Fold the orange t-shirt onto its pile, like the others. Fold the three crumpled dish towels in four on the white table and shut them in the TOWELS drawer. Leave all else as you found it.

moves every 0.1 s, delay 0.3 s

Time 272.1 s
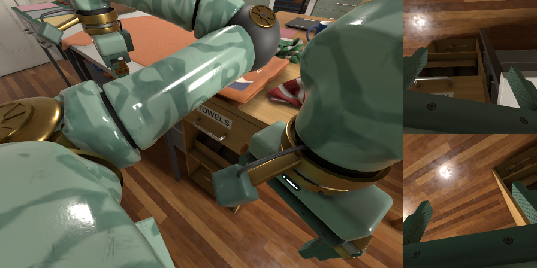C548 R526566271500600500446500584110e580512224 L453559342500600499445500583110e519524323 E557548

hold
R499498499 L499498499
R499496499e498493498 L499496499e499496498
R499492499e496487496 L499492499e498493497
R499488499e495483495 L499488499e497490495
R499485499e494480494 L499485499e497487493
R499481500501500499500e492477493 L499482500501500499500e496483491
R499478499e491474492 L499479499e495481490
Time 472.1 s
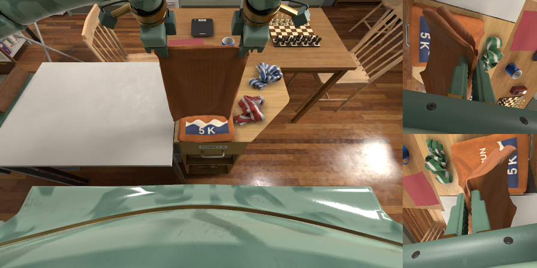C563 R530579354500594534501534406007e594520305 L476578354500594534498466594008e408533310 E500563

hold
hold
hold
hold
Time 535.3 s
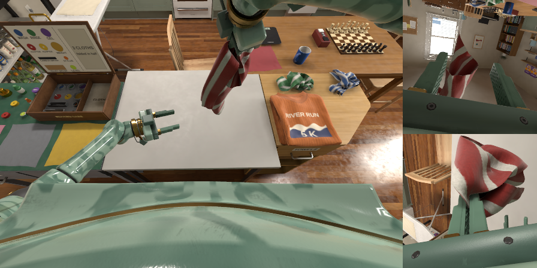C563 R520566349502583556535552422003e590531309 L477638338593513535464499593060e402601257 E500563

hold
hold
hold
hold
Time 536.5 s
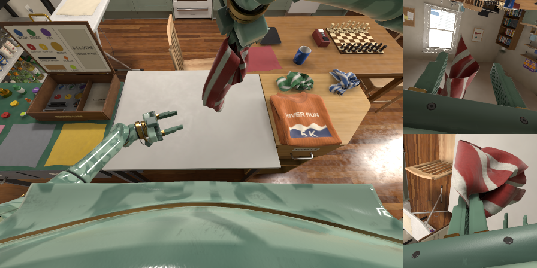C563 R520565350501582557540552425003e590531309 L480640338593509537463500593060e407604256 E500563

hold
hold
hold
hold
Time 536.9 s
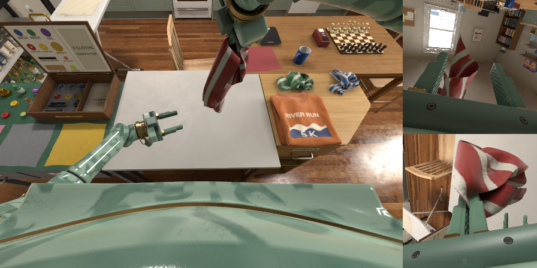C563 R520565350501582557540552425003e590531309 L480640338593509537463500593060e407604256 E500563

hold
hold
hold
hold
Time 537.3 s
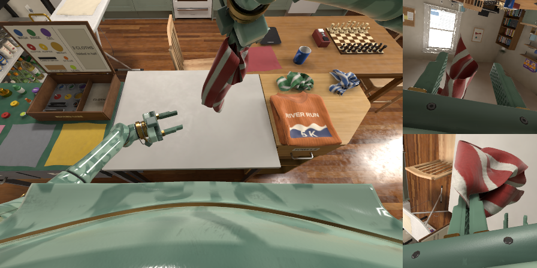C563 R520565350501582557540552425003e590531309 L480640338593509537463500593060e407604256 E500563

hold
hold
hold
hold
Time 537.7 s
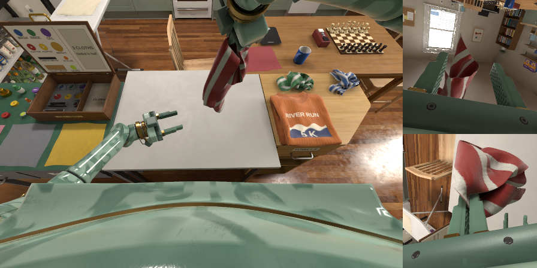C563 R520565350501582557540552425003e590531309 L480640338593509537463500593060e407604256 E500563

hold
hold
hold
hold
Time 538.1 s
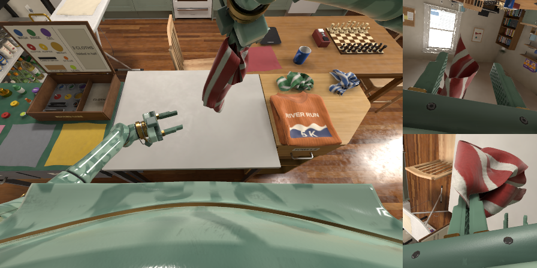C563 R520565350501582557540552425003e590531309 L480640338593509537463500593060e407604256 E500563

hold
hold
hold
hold
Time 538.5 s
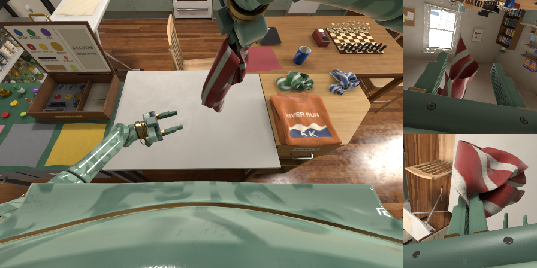C563 R520565350501582557540552425003e590531309 L480640338593509537463500593060e407604256 E500563

hold
hold
hold
hold
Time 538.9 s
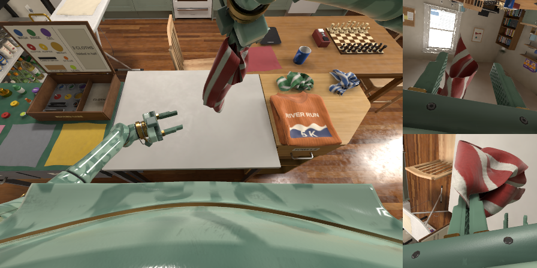C563 R520565350501582557540552425003e590531309 L480640338593509537463500593060e407604256 E500563

hold
hold
hold
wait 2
R500496499 L504497500501501498500
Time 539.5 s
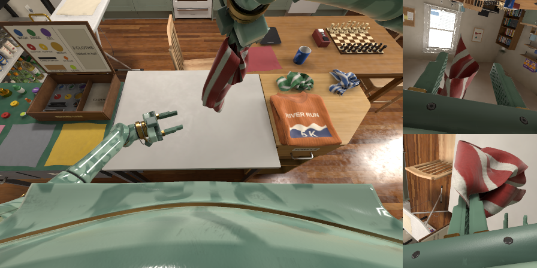C563 R520565350501582557540552425003e590531309 L480640338593509537463500593060e407604256 E500563

R499492499 L508495501501501497500e512505500
R500488500 L512493502502501496500e517507500
R500485500 L514493502502501495500e517506502
R500485499 L515492502502501494500e516505504
R500485499 L515491502502502493500e518505504
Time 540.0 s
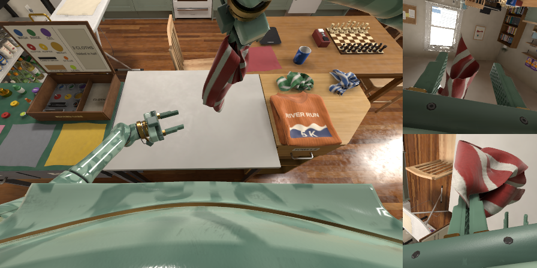C563 R520563350501582557540552425003e589530309 L481639338593506536464500593060e410605257 E500563

R500486499 L516491503502502494500e521506504
R500486500 L517491503502502494500e521504505
R500487500 L516491502503501494500e521503505
R500488499 L515492502503501494500e522503505
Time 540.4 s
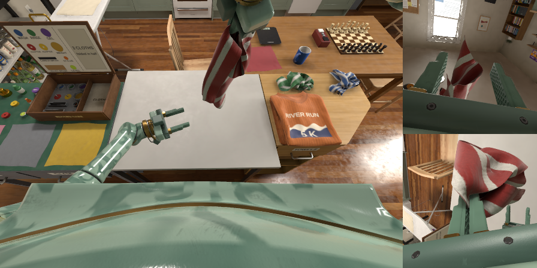C563 R520557350501582557540552425003e589526309 L487635339594497534466501594060e417607258 E500563

R500489499 L516492503502502494500e521502507
R500490499 L516491503502502494500e521501508
R500492500 L516491503502501494500e522500508
R500493500 L516493503502501494500e521499509
